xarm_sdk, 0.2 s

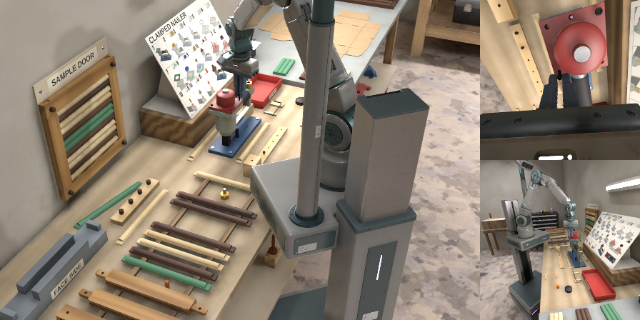R 498 140 204, 0 0 -100, 78 62 0, 7. Base. Camera -1114 654 1179, 77 -24 -59, -31 -95 -1
arm.set_servo_cartesian([498.5, 139.9, 204.1, 179.9, 0.1, 128.6])
arm.set_gripper_position(55)
base.move(0.0, 0.0, 0.0)

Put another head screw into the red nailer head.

arm.set_servo_cartesian([497.6, 140.4, 198.9, 179.9, 0.1, 128.6])
arm.set_gripper_position(0)
base.move(-0.1, 0.0, 0.0)
